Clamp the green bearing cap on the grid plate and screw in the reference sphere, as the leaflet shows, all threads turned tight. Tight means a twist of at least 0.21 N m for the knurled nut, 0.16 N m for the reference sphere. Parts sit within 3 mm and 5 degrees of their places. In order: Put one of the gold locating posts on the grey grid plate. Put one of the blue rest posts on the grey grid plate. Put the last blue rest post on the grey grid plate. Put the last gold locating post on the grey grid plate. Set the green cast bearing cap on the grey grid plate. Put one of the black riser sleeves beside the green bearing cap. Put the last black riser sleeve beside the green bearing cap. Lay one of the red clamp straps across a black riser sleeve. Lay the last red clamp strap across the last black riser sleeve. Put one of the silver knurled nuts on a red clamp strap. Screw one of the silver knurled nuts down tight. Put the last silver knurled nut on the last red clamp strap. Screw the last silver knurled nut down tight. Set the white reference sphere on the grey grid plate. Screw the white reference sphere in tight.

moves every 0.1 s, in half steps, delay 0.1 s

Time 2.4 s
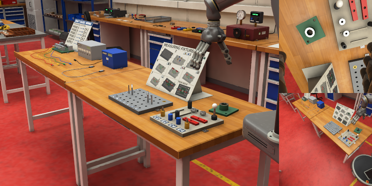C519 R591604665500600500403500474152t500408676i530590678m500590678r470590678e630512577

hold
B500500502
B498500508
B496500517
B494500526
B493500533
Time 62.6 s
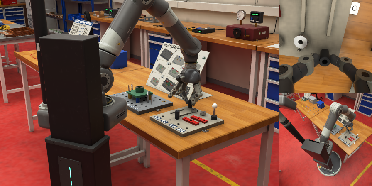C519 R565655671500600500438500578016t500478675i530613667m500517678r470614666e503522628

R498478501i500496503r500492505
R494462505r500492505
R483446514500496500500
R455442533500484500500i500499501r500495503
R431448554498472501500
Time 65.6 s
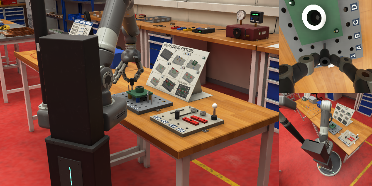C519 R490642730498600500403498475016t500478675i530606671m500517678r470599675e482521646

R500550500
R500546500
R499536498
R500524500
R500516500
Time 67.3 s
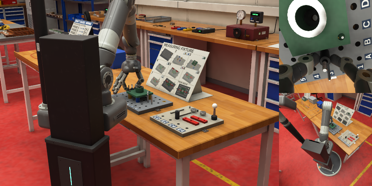C519 R490655730498600500403498475019t500477675i530605672m500519678r470599675e484526651

R503444495t500488500i500510494m500513500r500512492
R514438477500502500500t500490500i500514490m500512500r500519488
R526442454i500513491m500509500r500519487
R544454422500506500500i500510492r500513490
R559468399499508498500
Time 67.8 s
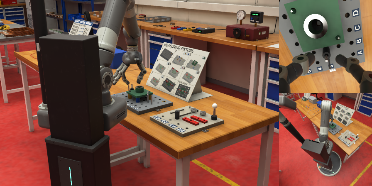C519 R493641724499600500403499475042t500466676i530618663m500532678r470617664e482518642

R568482389497510500500i500504496r500505496
R568494386498510501500
R568502386498510501500i500502498r500505496
R567506384499512498500r500504496
R568510386499512498500i500503497
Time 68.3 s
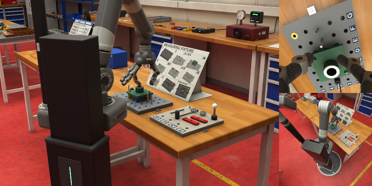C519 R511636694499600501401499484045t500465676i530621661m500533678r470622660e478509622

R567514387497512500500i500505496
R568518386497510500500
R567520387499510498500i500503497
R567522387499510498500
R565524391499510498500
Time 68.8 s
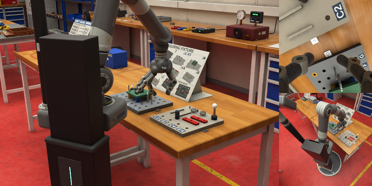C519 R529641663499600501400499495045t500465676i530625657m500533678r470624657e476507611

R558528402499510498500
R549528419499508498500
R533524443
R518518469
R506510489
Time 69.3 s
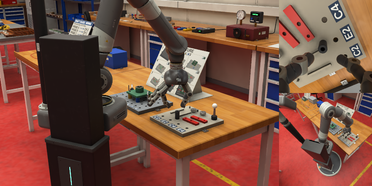C519 R544648638500600501400500502045t500465676i530624657m500533678r470624657e483508607

hold
hold
R500510500t500503500m500495500
R500522500t500504500
R502528499498502501500t500504500m500495500
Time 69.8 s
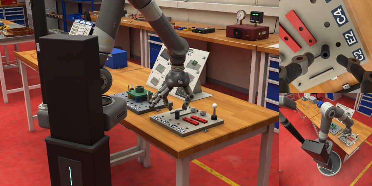C519 R545650637500600500400500502044t500465676i530624657m500532678r470624657e484508608

R502526499t500504501m500495500
R500520500t500504501m500495500
R498512501t500504500m500495500
R498506501t500506500m500495500
Rt500506500m500495500
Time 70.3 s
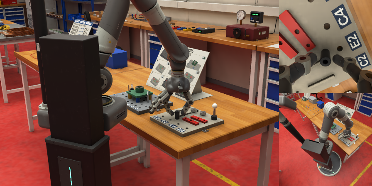C519 R545656637500600500400500503030t500471676i530624657m500524678r470624657e489510609

Rt500505500m500495500
Rt500505500m500495500
Rt500505500m500495500
R502498499t500501499m500498499
R500492500t500505498i500497502m500491496r500497503
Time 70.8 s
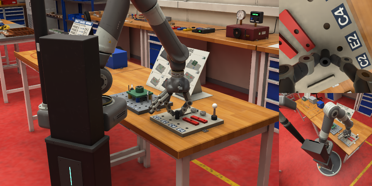C519 R545656637500600500400500503018t500478676i530624657m500519679r470624657e489510609

R498482501t500510496i500493506m500484493r500493506
R497462505t500513495i500492506m500481492r500493506
R492442515500498500500i500492506r500492506
R477434544500490500500i500492506r500492506
R459438572500482500500i500492505r500492506
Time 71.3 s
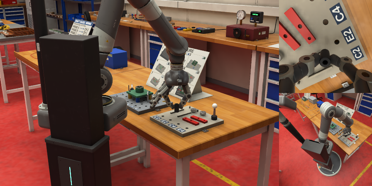C519 R542644642500600500400500499015t500479675i530614665m500517678r470615665e479507607

R448450592500476500500i500492505r500492505
R444464604500470500500i500492505r500492505
R442476608498468501500i500492505r500492505
R439484610500470503500i500492504r500492505
R436490610501470502500i500491504r500493503
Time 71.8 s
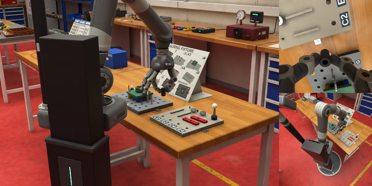C519 R527635670500600499404500472015t500479675i530601673m500517678r470602673e474506611

R439496607501468502500
R446502597501472502500i500496502r500497501
R454508582503478500500r500497501
R467512557503486500500
R482512531
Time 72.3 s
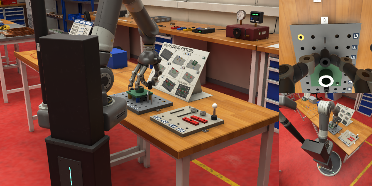C519 R513636694500600499413500451015t500479675i530595676m500517678r470595676e479510621

R493508514
hold
hold
R502498499
hold
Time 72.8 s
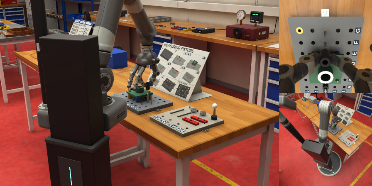C519 R512637696500600500413500451015t500479675i530595676m500517678r470595676e479510623

hold
R500504500498500501500
R500512500500500503500
R500516500500500503500
R499518498
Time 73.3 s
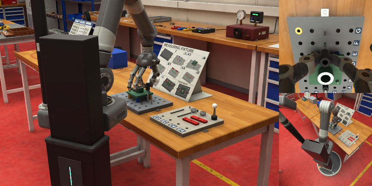C519 R512639696498600499413498451015t500479675i530595676m500517678r470595676e481511624

R498522501
R500528500
R502540499
R499550498
R500546500
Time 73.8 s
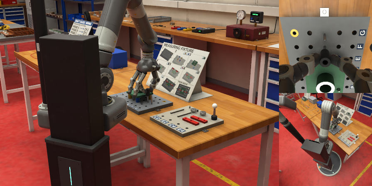C519 R512649696498600499413498451015t500479675i530595676m500517678r470595676e485514628

R500534500
R500522500
R500516500
R500510500
R499508498
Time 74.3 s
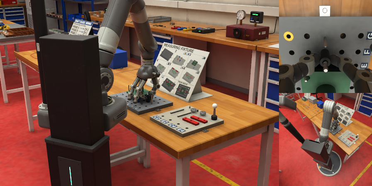C519 R512656696498600499413498451015t500479675i530595676m500517678r470595676e488516631

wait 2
R500502500t500511496m500482493
Rt500500502i500505498m500494499r500505498
Rt500474508i500515492m500523507r500513493
Rt500452508i500518490m500546507r500522487
Rt500438500i500521486m500557503r500520487
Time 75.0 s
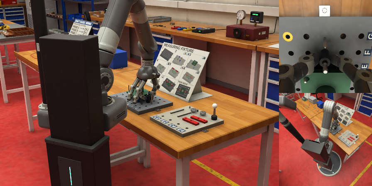C519 R512656696498600499413498451038t500467681i530604671m500528682r470603672e489516632

R500500500t500452494i500517487m500550494r500514490
Rt500470491i500511492m500532492r500510492
Rt500485494i500506496
hold
R500498500t500501498m500497499
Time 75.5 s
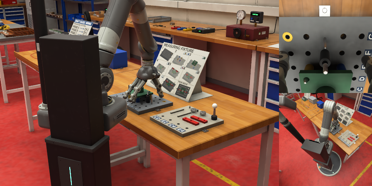C519 R512656696498600499413498451152t500411677i530625657m500588679r470624658e489516632

R500492500t500510499m500488500
R500482500t500510499m500488500
R500464500t500511500m500488500
R502448499500502500500t500508500m500489500
R508452491500510500500t500507500m500488500
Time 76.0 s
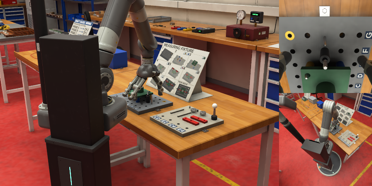C519 R512652696498600500413498451132t500420676i530624658m500575678r470625657e487515629

R516462481500524500500t500506500m500488500
R523472475498550501500t500507500m500488500
R528480468498574501500t500508499m500488500
R531486465499588498500t500508499m500488500
R531490463499596498500t500509500m500488498
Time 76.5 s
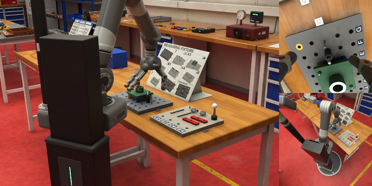C519 R517642690498600500401498486103t500431676i530624658m500557678r470625657e481511623

R531492463500598500500t500509500m500488492
R532494464500600500500t500510500m500488486
R532496464500600500500t500510500m500488485
R530498464500598500500t500510500m500489490
R531500463497598500500t500510497m500490496
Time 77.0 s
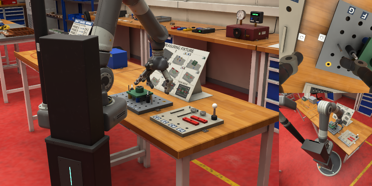C519 R526640680499600502432498573069t500443676i530624658m500536665r470625657e478509619

R532500464497600500500t500512490m500492499
R531500465500600500500t500512485
R529500467500600500500t500511485
R528502465500600500500t500510490
R529504467499600498500t500508496
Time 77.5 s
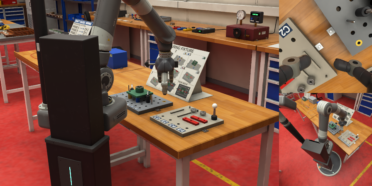C519 R535640669500600501531499595038t500464660i530624658m500525660r470625657e477508618

R531502465499600498500t500506499
R531502465500598500500t500505501
R531504465500598500500t500504501
R529506467500600500500
R528506465500600500500
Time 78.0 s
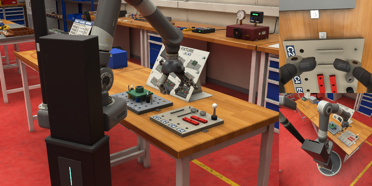C519 R543641660501600500596499528029t500472658i530624658m500525660r470625657e479509620

R530506464500600500500
R531506465500598500500
R531506468500598500500
R531508465500600500500
R530508464500600500500
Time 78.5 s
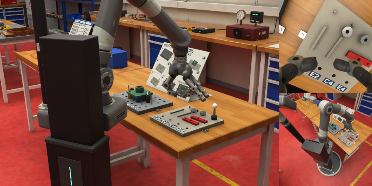C519 R551643651500600500583500445029t500473658i530624658m500525660r470625657e481510622

R530508464500600500500
R531510465499598498500
R532510464499598498500
R532512464500598500500
R531514463500598500500
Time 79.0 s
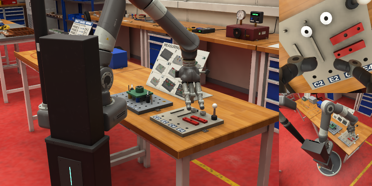C519 R560646640500600500492500400028t500473658i530624658m500525660r470625657e486514629

R532516464499594498500
R529518467499582498500
R526520469500568500500
R520520477500542500500
R513518484499518498500
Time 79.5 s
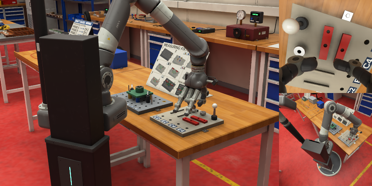C519 R568650632499600500427499432028t500473658i530624658m500525660r470625657e491519636

R505512493
hold
R500500500
hold
R500502500
R498516501
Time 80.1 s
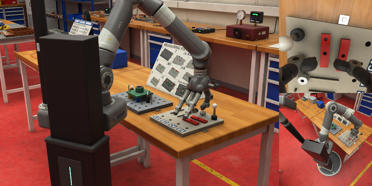C519 R570653630500600500421500438028t500473658i530624658m500525660r470625657e494521638

R497532500
R499540498502500499500
R500538500
R502526499
R500516500
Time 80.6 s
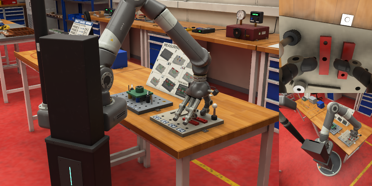C519 R569661630500600500421500438028t500473658i530624658m500525660r470625657e498524640

hold
R500502500
R500500500
hold
Rt500503500m500496500
Rt500504500m500495500
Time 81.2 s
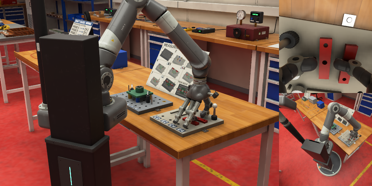C519 R570663630500600500421500438028t500473658i530624658m500525660r470625657e499525640

R500502500m500495500
Rt500504500m500495500
Rm500495500
Rt500504500m500495500
Rt500504500m500495500
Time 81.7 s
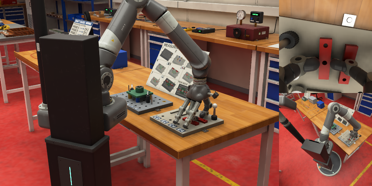C519 R570663630500600500422500438017t500478658i530624658m500518660r470625657e499526640

Rt500500499m500499499
Rt500502498i500499500m500494497r500497502
Rt500502497i500498501r500495504
Rt500504498i500498502m500493497r500494505
R500494500t500505498i500500499m500493497
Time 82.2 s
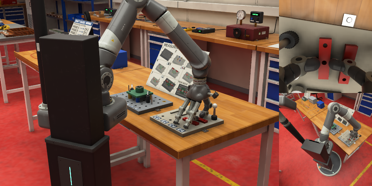C519 R569663630500600500421500438014t500478658i530618663m500516660r470620660e499525640

R498482501t500506497i500501499m500492496r500495504
R497466505m500491496r500494504
R489452512500496500500t500507496i500501499m500490495r500494504
R475448532500482500500i500501499r500495504
R461450552498464501500t500508496i500501499m500489494r500496503
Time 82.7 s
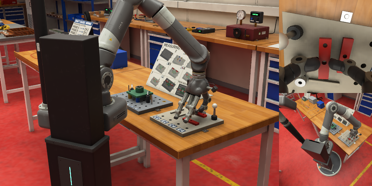C519 R568655632501600501423501436014t500478659i530615666m500516661r470613666e494522639

R448458566498450501500
R442466574500440500500i500502498m500487493r500497502
R440474575500434500500t500509495i500502498r500497502
R440478575498432501500i500502498m500486492r500496502
R442482576498430501500
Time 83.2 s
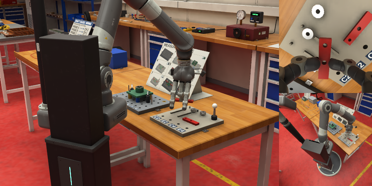C519 R551645653501600500474500403014t500478659i530609669m500516661r470607670e477513632

R442484576501430502500t500510494i500504497m500484491r500497502
R442486574501432502500
R442488574501430502500t500511493i500504497m500483490r500497502
R442488576500430500500
R440490575500430500500t500512493i500502498m500482489r500496502
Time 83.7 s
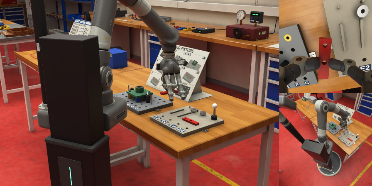C519 R537641672501600500535500406014t500478659i530609670m500516661r470604672e472511630

R440492575501430502500
R443492575501430502500t500513492i500503498m500480488r500496502
R442494574500430500500
R440494575500430500500t500514492i500503498m500479487r500496502
R440496575500432503500
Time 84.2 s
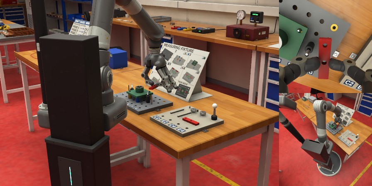C519 R519639695501600500590499456014t500478659i530607671m500515660r470599674e468511633

R442498576500432503500r500497502
R442500576501430502500
R440500575500432500500
R440502575502434499500
R440506575501434502500
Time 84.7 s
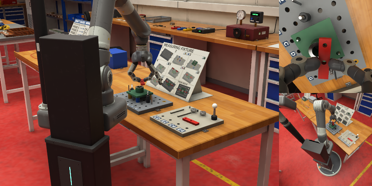C519 R502639716501600500598499521014t500478659i530606672m500515660r470596676e467515642

R445510568501444502500
R454512560501456502500
R467514541501472502500
R483514523502488499500
R494508508
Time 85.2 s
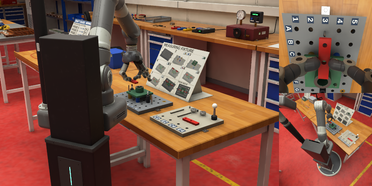C519 R492643729500600499584500554014t500478659i530606672m500515660r470596676e467520650

hold
R500498500
hold
R500500500500500503500
R498502501497500505500
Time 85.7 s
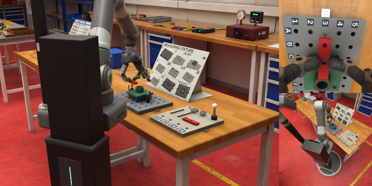C519 R491644730500600500584500554014t500478659i530606672m500515660r470596676e467521651

R500506503495500507500
R500512503
R500518500
R499522498
R500524500
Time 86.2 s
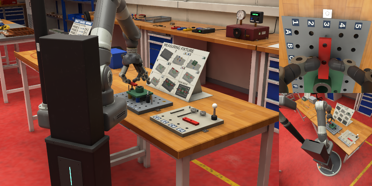C519 R491648731497600498584504554014t500478659i530606672m500515660r470596676e469523654

R500520500
R502516499
R500512497
R500508500
R500504500
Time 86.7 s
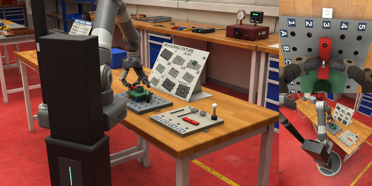C519 R491652731497600498584504554014t500478659i530606672m500515660r470596676e469525656

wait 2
R500498500
Rt500511493i500501499m500484491
Rt500504498i500501500m500494498
R500496500t500499500i500501500m500501500
R500488500t500497500m500502500
